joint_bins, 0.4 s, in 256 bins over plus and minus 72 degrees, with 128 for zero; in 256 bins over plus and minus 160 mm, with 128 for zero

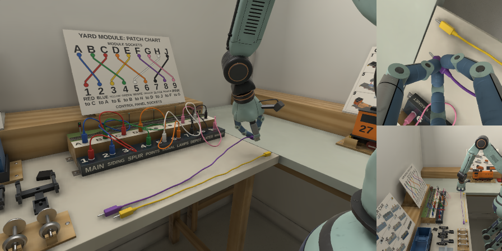R joints 14 27 124 -68 29 -37, 371 -221 71, 2 -49 -87, 7 87 -49, 4, tips 0 -6 144, 11 4 146, -12 4 146. Torso joints 271. Base. Camera -39 349 326, 76 -56 -33, -58 -81 4

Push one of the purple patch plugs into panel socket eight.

141 117 118 206 125 54 0 128 128 128 128 128 128 128 128 128 128 128 128 128
